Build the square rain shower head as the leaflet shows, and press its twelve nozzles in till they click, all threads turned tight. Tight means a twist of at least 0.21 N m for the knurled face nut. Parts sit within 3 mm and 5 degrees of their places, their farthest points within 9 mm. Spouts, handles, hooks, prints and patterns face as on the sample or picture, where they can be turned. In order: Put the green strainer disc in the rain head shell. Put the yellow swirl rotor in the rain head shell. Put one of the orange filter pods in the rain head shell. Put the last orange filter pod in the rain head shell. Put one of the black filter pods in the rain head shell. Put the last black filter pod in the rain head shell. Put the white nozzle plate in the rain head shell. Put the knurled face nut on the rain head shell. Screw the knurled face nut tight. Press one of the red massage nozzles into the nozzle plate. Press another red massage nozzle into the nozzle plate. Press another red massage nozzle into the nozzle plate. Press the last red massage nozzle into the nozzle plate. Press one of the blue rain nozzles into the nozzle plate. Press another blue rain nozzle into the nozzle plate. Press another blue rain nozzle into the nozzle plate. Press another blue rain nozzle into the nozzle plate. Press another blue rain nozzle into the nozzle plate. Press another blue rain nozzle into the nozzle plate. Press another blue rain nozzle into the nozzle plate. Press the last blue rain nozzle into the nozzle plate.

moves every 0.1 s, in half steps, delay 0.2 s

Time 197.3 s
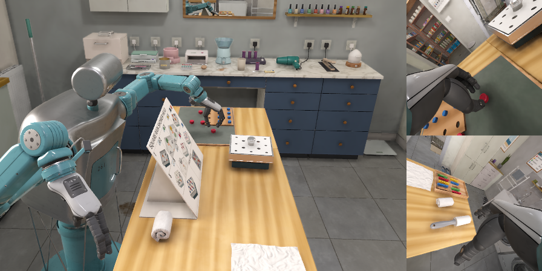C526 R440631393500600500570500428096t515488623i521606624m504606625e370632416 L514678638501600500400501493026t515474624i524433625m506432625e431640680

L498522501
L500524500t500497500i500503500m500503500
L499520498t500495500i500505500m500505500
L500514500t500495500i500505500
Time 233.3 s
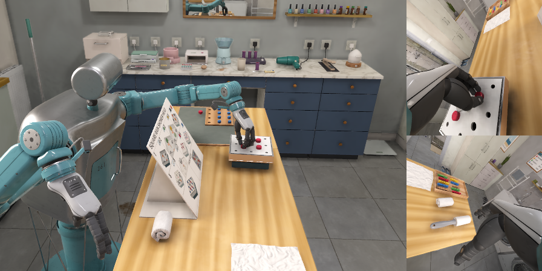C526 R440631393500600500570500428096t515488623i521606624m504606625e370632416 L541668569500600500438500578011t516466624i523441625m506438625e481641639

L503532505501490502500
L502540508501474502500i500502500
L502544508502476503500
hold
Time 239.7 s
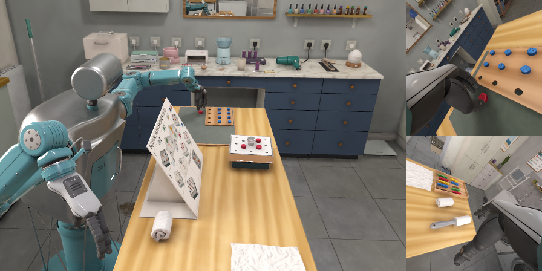C526 R440631393500600500570500428096t515488623i521606624m504606625e370632416 L499679697500600500449500414028t515475624i524432625m506432626e413640682

L500520500t500496500i500505500m500506499
L500514500i500505500
L500508500t500497500i500505500m500505500
Lt500497500i500505500m500504500
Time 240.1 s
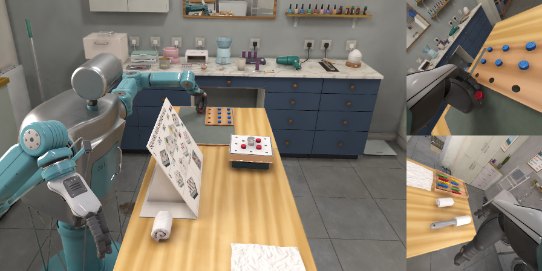C526 R440631393500600500570500428096t515488623i521606624m504606625e370632416 L499684697500600500449500414021t515472624i524435625m506436625e413640682

Lt500502500i500506500m500499500
L500500500501500502500t500499500i500501500m500501500
Lt501494499i499502499m500502499
Lt501490498m500504499
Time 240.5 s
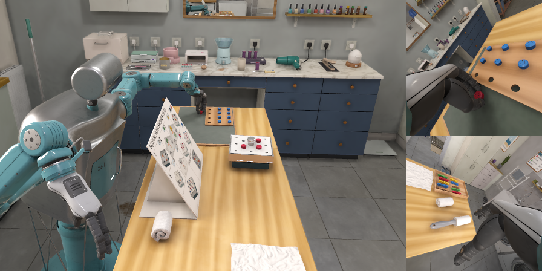C526 R440631393500600500570500428096t515488623i521606624m504606625e370632416 L499684697500600500449500414018t515473624i524440626m506438625e413640682

L500494500t501492498m500503499
L500486500i499503499
L500470500m500504498
L501456497
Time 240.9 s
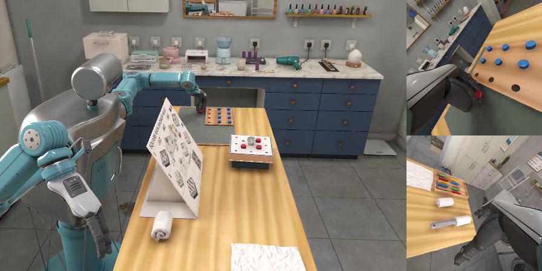C526 R440631393500600500570500428096t515488623i521606624m504606625e370632416 L499684697499600500449500414016t515470624i524438626m507439625e413640682

L507440484500504500500i500504499
L514432464500508500500
L526438437500514500500
L534452414500520500500
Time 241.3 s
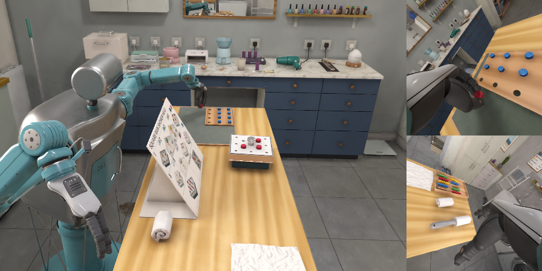C526 R440631393500600500570500428096t515488623i521606624m504606625e370632416 L500673695500600500448500415016t516471624i524439626m507439625e414639682

L540466401500522500500t500492498
L540478397500522500500
L542484396500524500500t500491498i499505499m499505499
L542488396500524500500
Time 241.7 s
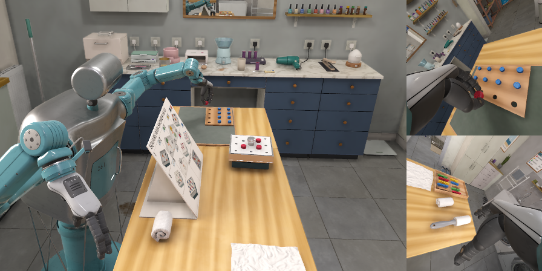C526 R440631393500600500570500428096t515488623i521606624m504606625e370632416 L507664677500600500436500423016t515470624i524439626m507439625e424639681

L543490393498524501500t501490498
L543490393498524501500i499505498m500505498
L542488396500524500500
L542488396500522500500e573494463
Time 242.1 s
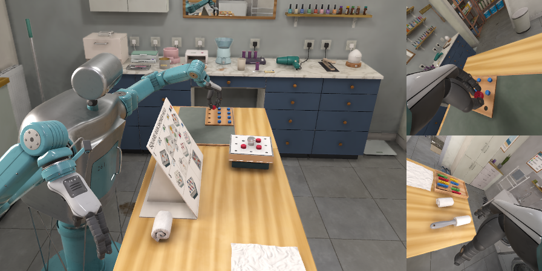C526 R440631393500600500570500428096t515488623i521606624m504606625e370632416 L516661654500600500424500435016t515470624i524440626m506439625e439639678

L542488396500522500500
L542488396499524498500
L541490394499524498500
L541490394500524500500
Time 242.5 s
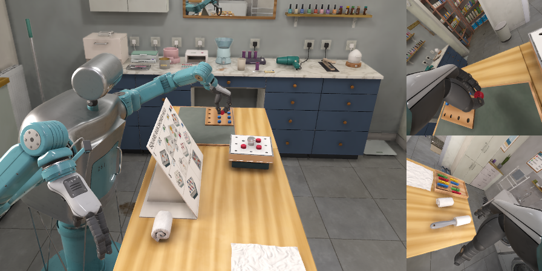C526 R440631393500600500570500428096t515488623i521606624m504606625e370632416 L525659632500600501414500449015t515470624i524440625m506440625e455638669

L543488393500524500500
L544488395499524498500e555484434
L542492396499524498500
L539498399500522500500t501488497m500505498
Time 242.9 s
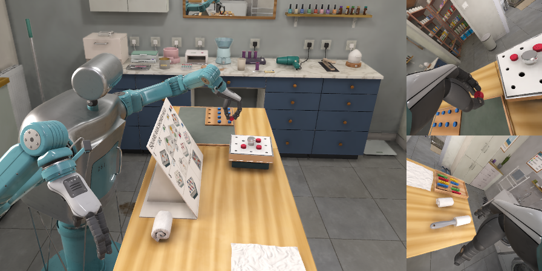C526 R440631393500600500570500428096t515488623i521606624m504606625e370632416 L534656609500600501406500465015t515470624i524440625m506440625e469637656

L535512409500520500500
L530522423499518498500
L518534455
L507542484
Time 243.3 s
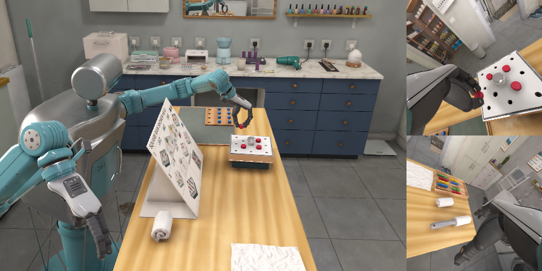C526 R440631393500600500570500428096t515488623i521606624m504606625e370632416 L542657588499600501402500480015t515470624i524440625m507439625e479635642

L502534499
L499518503
L498506501
hold
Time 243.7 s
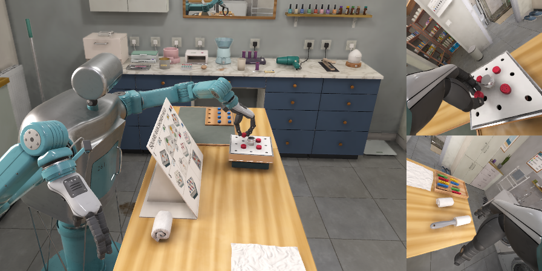C526 R440631393500600500570500428096t515488623i521606624m504606625e370632416 L544664585500600501401500483015t515470624i524440625m507439625e481638639

hold
hold
L500510500t501486496i499507498m499507497
L500520500t501485496
L500522500i498507498m499508497
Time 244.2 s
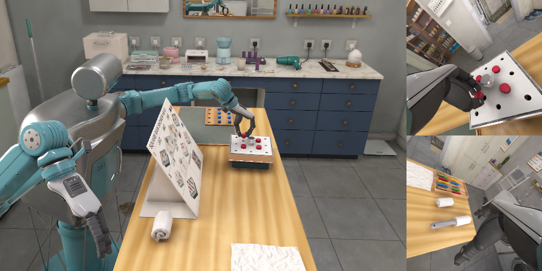C526 R440631393500600500570500428096t515488623i521606624m504606625e370632416 L544665585500600500401501483015t515470624i524440625m507439625e481639639

L500516500
L500510500498502501500
hold
L500506500501500502500
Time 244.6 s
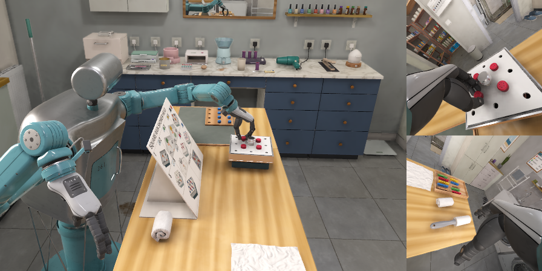C526 R440631393500600500570500428096t515488623i521606624m504606625e370632416 L544668585501600500401501483015t515469624i524440625m506440625e480640640

hold
hold
L500508500t502478492i498511496m500511495
L500512500t502474489i498513495m500513493
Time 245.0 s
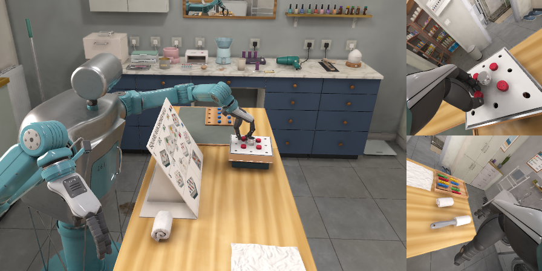C526 R440631393500600500570500428096t515488623i521606624m504606625e370632416 L544668585500600500401500483015t515469624i524440625m506440625e480640640

L500518500t502472489i498514495m500514493
L498526501501502502500
L497534502501516502500m499515494
L498538504501528502500e487510526
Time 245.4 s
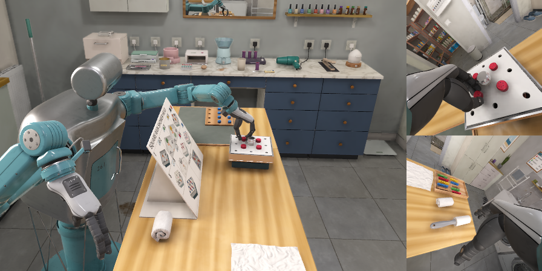C526 R440631393500600500570500428096t515488623i521606624m504606625e370632416 L544669585501600500401501483013t515468624i524440625m506439625e480641640

L498534504501522502500
hold
L499536503503502505500
hold
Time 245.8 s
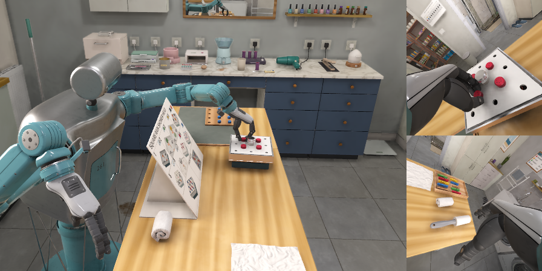C526 R439631393500600500570500428096t515488623i521606624m504606625e370632416 L544670585502600499400502497013t517468624i524440625m505440625e479641643

hold
L501520502t501486496i498508498m500507497
L500506500t500499500i500501500m500501500
L500504500t500501500i500499500m500499500
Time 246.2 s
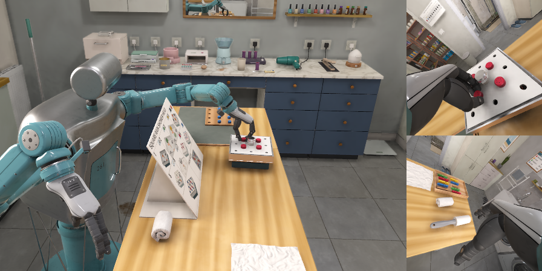C526 R439631393500600500570500428096t515488623i521606624m504606625e370632416 L544670585502600499400502497013t517468624i524440625m505440625e479641643

L500504500t500501500i500498500m500498500
L498502501t500501500i500497500m500498500
L500500500t500502500i500497500m500497500
L500494500t499505500i500493500m500494500
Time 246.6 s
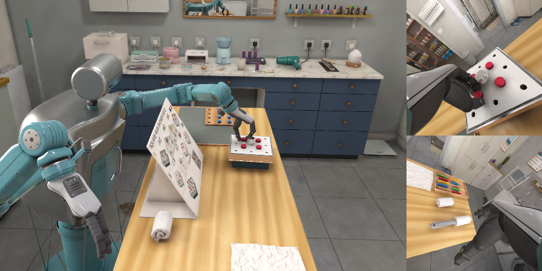C526 R440631393500600500570500428096t515488623i521606624m504606625e370632416 L544670585500600500400500497017t517471624i524438626m505438625e479641643

L500486500t499502500i500496500m501497500
L500470500t499499500i499498500
L499456503t499498500i499501500
L498450522
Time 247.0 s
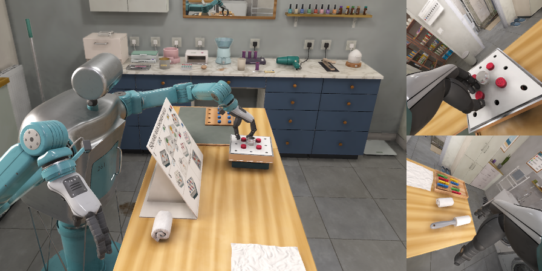C526 R440631393500600500570500428096t515488623i521606624m504606625e370632416 L544667585500600500400500497026t516474624i524433626m505433625e479640642

L496456546500498500500i500501500
L492474576498496501500
L492494594500494500500
L489508603500494500500
